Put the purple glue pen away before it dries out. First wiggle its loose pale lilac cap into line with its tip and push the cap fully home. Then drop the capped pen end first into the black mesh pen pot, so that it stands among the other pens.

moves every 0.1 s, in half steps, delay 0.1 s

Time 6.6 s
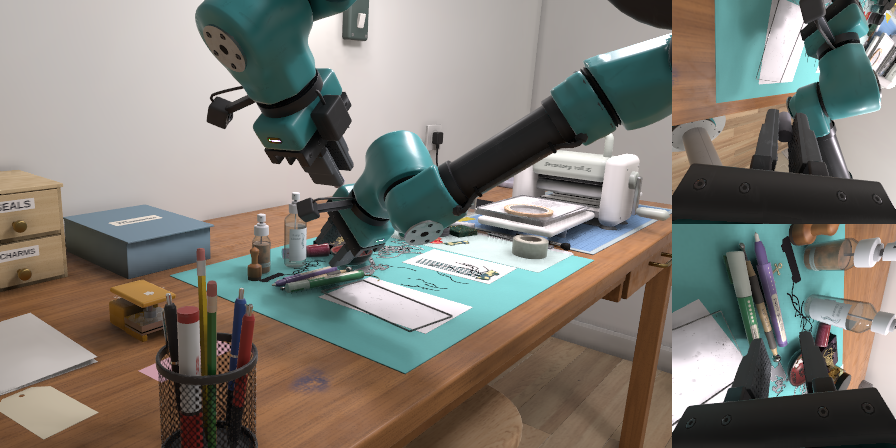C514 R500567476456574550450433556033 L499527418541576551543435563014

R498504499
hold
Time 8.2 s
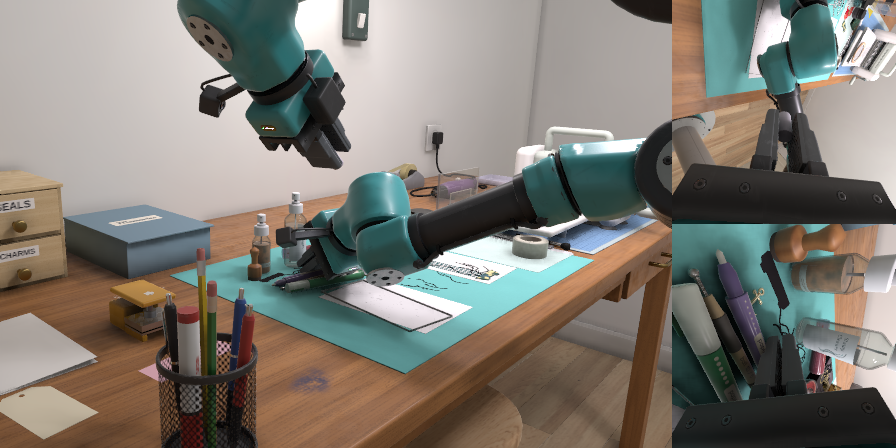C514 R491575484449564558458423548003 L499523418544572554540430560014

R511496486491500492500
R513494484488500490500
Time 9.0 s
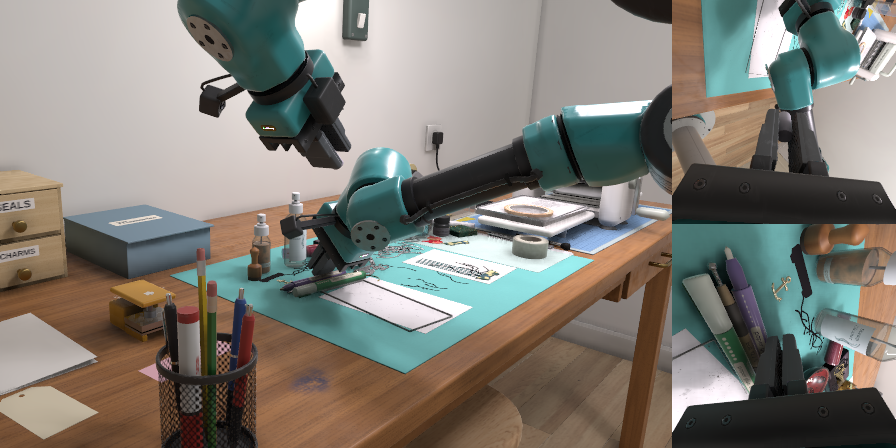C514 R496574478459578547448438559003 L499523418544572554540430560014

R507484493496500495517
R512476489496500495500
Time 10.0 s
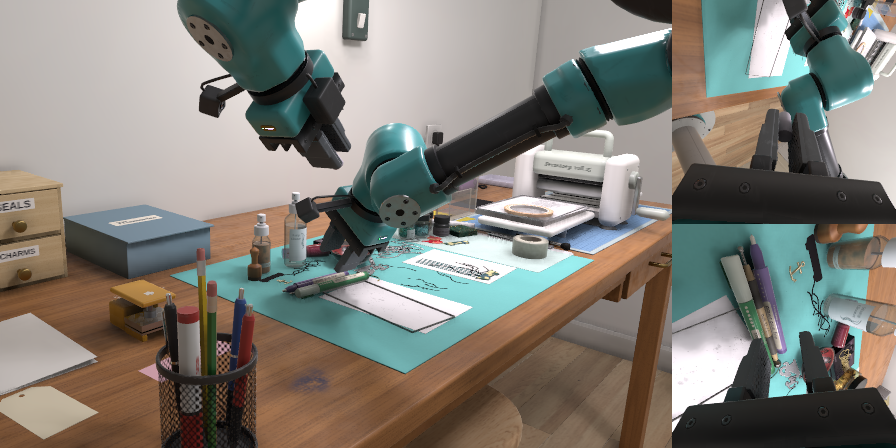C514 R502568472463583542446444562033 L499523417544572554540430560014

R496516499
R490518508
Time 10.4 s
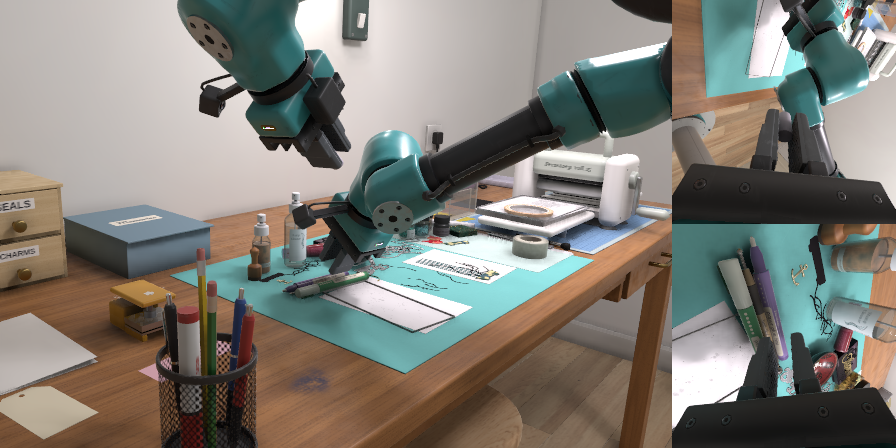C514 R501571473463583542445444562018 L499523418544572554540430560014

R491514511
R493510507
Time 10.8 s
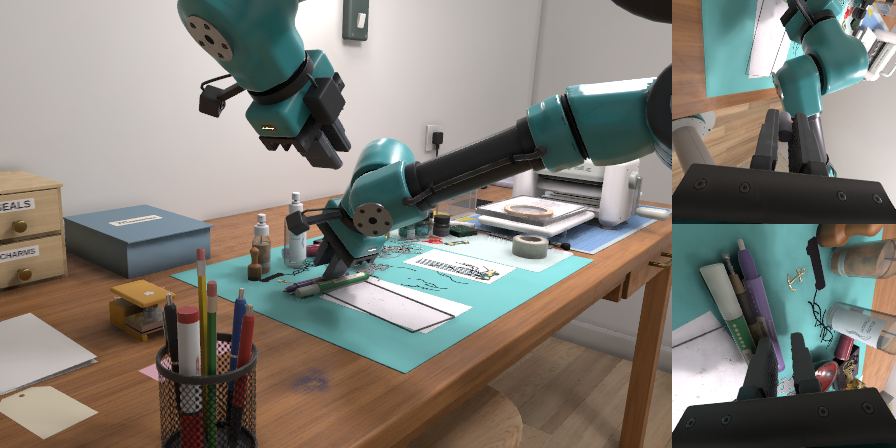C514 R499574475463583542445444562018 L499523417544572554540430560014

R505504496
R506504494498500499500
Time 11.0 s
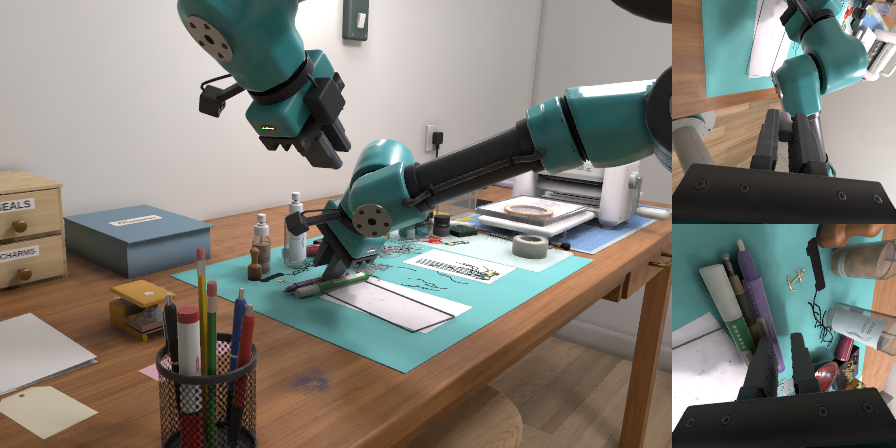C514 R499574475463583542445444562017 L499523417544572554540430560014

R506506494
R501504498499500497500
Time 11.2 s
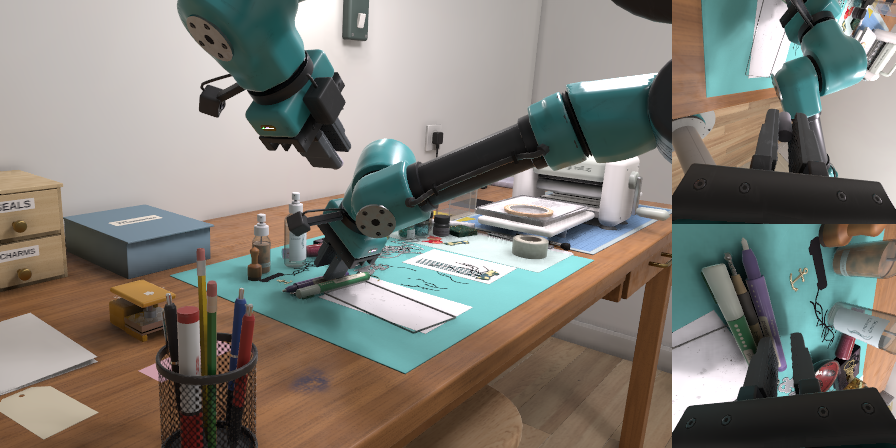C514 R499574475463583542445444562017 L499523417544572554540430560014

R499502502497500498500
R497504505497500498500
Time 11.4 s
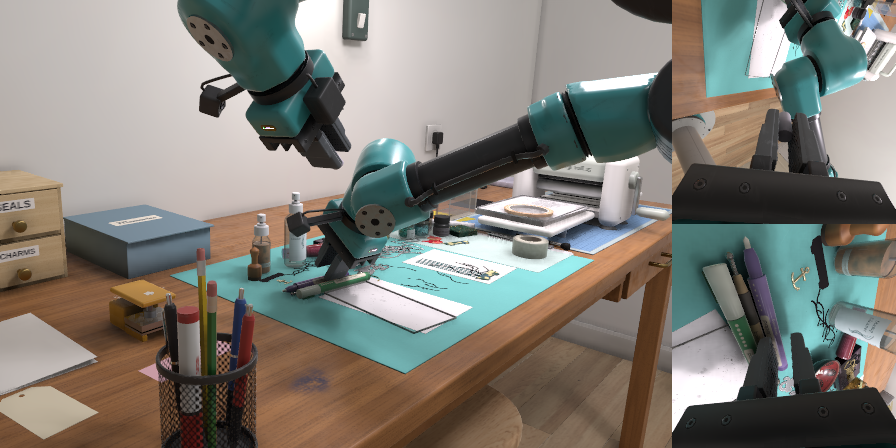C514 R499574475464583542445445562018 L499523418544572554540430560014

R498506503
R501508498498500499500
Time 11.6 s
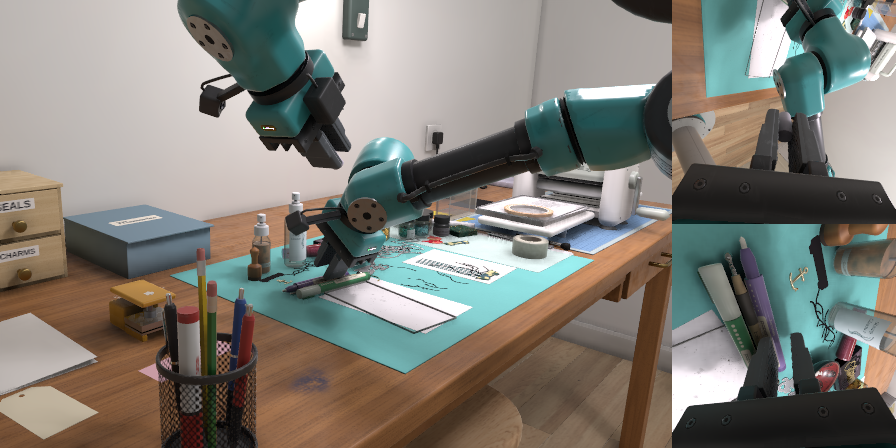C514 R499574475464584541444446563017 L499523417544572554540430560014

R503512495497500498500
R504516493495500497500
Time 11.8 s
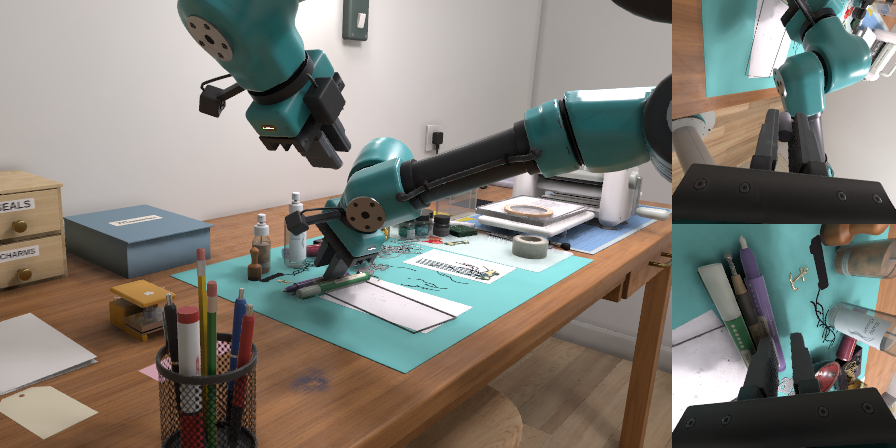C514 R499574475465584540444446563017 L499523417544572554540430560014

R504520493493500496500
R503522495495500497500
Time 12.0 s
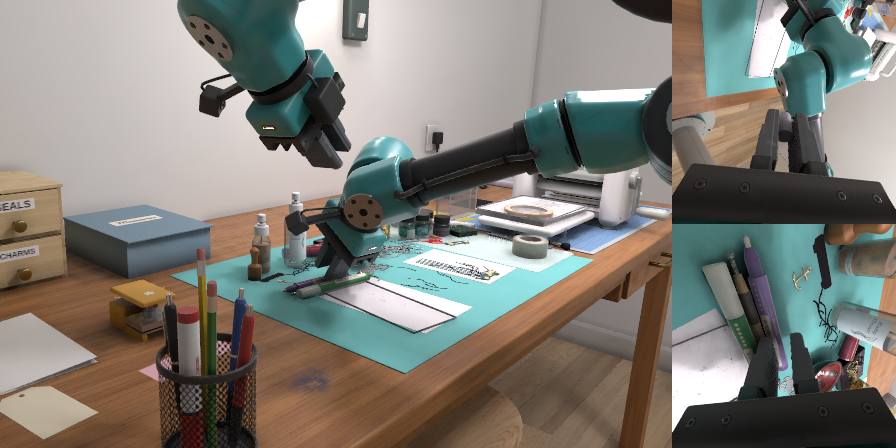C514 R500574475466586539444448564017 L499523417544572554540430560014

R502524497495500497500
R502524497497500498500
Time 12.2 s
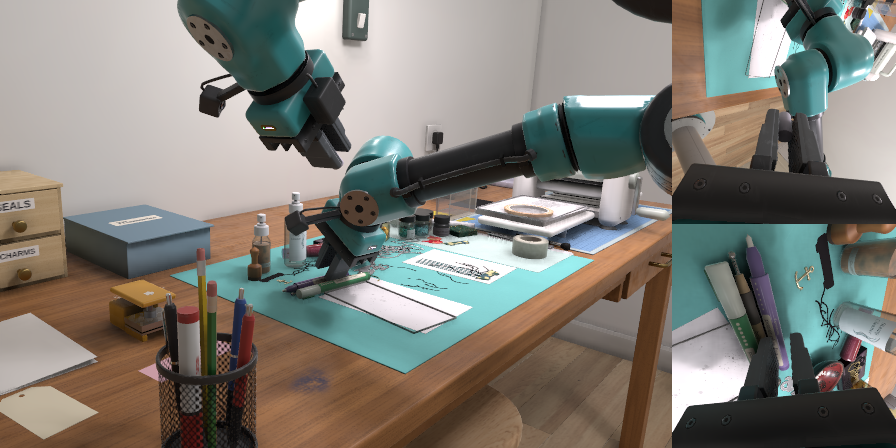C514 R500574475467586538443449565017 L499523417544572554540430560014

hold
hold
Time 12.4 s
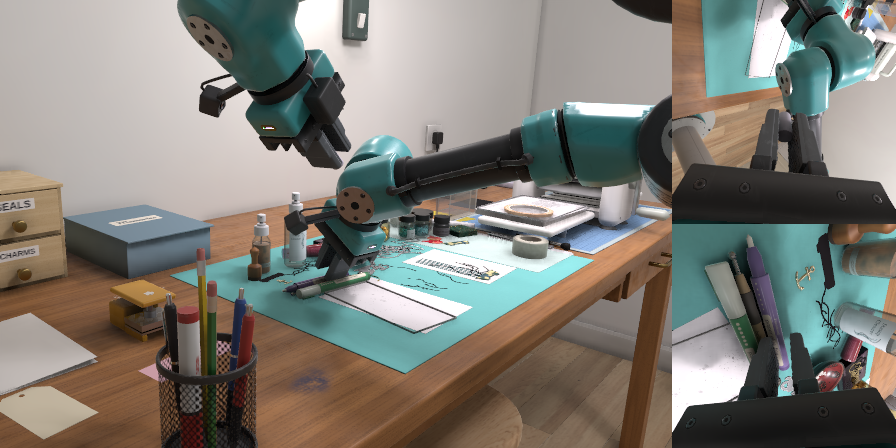C514 R500574474467587538443450565017 L499523417544572554540430560014

hold
hold
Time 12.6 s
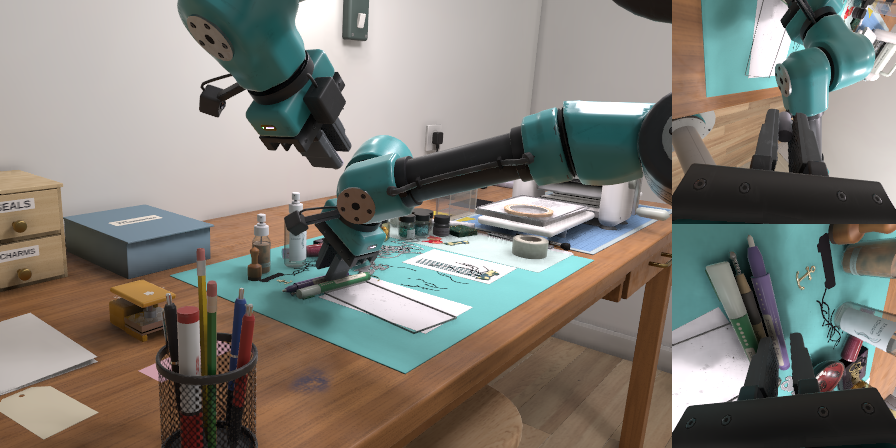C514 R500574474468587538443450565017 L499523417544572554540430560014

hold
R503520495
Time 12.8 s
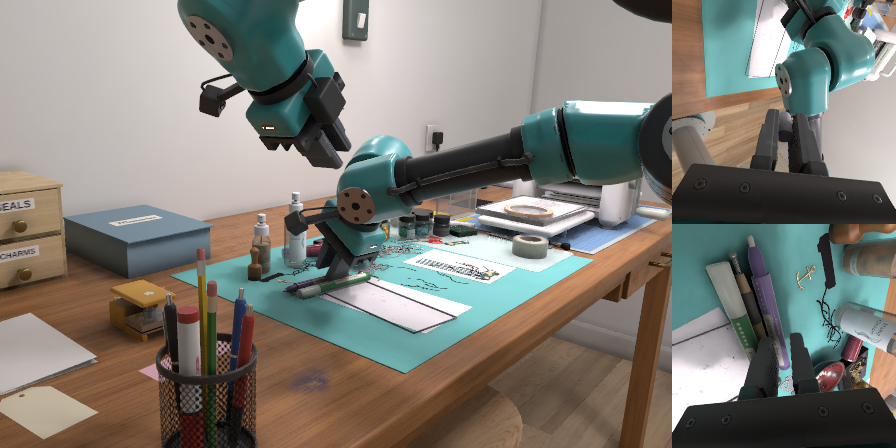C514 R500574474468587538443450565017 L499523417544572554540430560014

R505516492
R504512493
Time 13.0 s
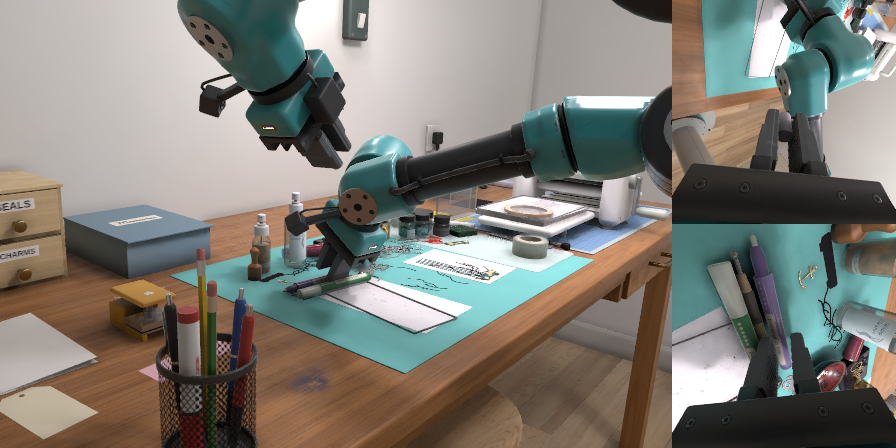C514 R500574474468587538442451565017 L499523417544572554540430560014

R504506493501500503500
R502498497
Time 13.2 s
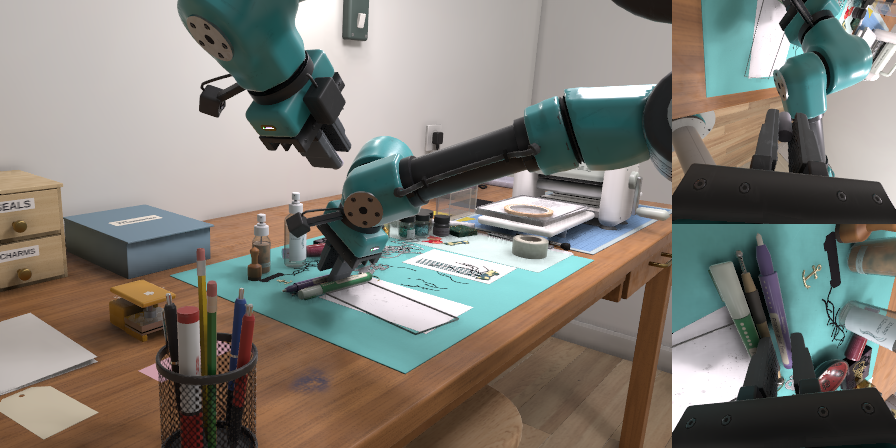C514 R501575473468587537443451565018 L499523417544572554540430560014

R500484500502500504500
R495488504502500504500
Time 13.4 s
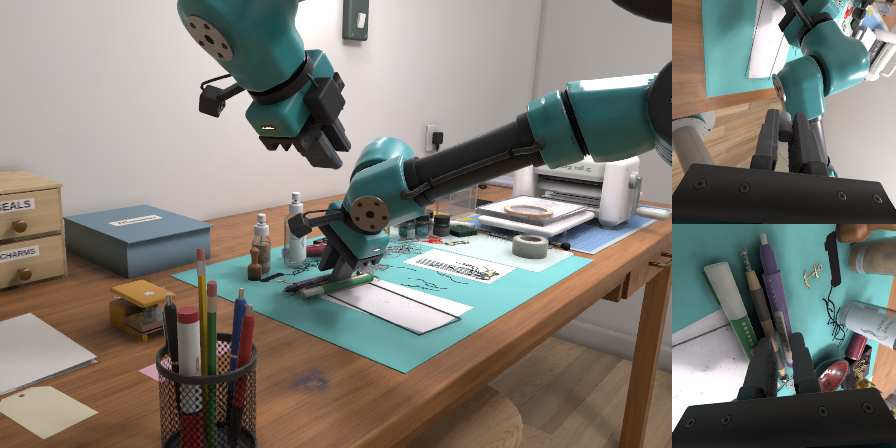C514 R501574473467586538443449565018 L499523417544572554540430560014

R492494509502500504500
R491504511503500502500
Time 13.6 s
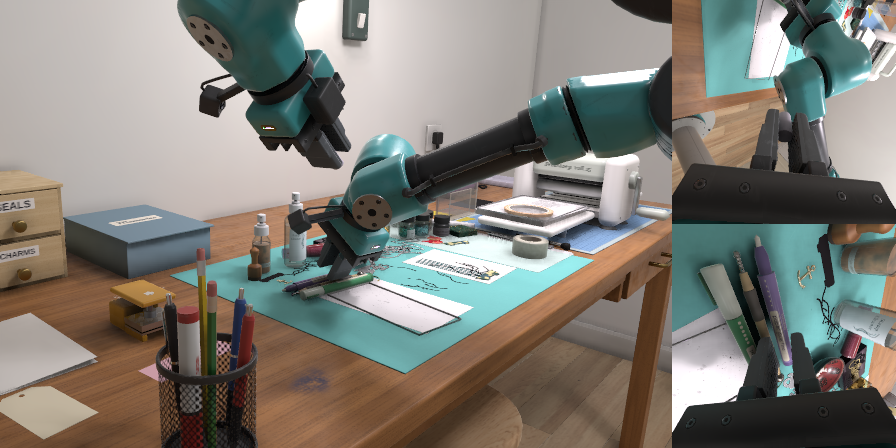C514 R500573474466585539444448564018 L499523418544572554540430560014

R493510507
R498512503500500500500
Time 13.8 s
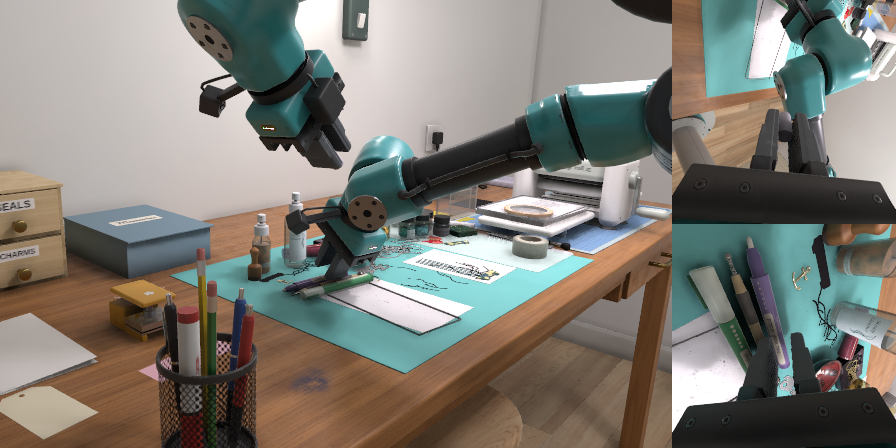C514 R500574475465585540444447564018 L499523418544572554540430560014

R501512498498500499500
R505516496495500497500
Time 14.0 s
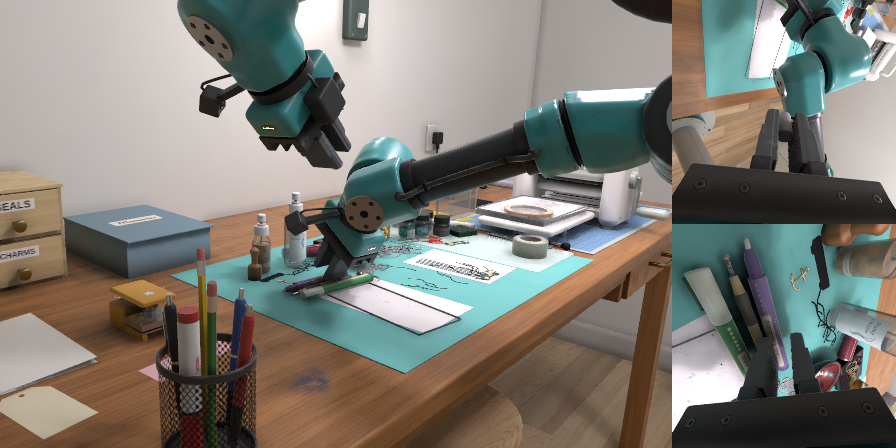C514 R499574475465585540444447564017 L499523417544572554540430560014

R504518493495500497500
R503522495495500497500
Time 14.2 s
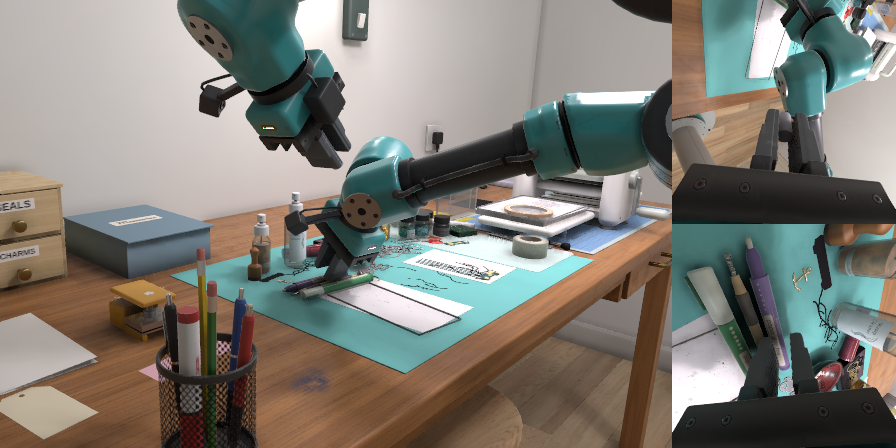C514 R500574475466586539444448564017 L499523417544572554540430560014

R503526495495500497500
hold
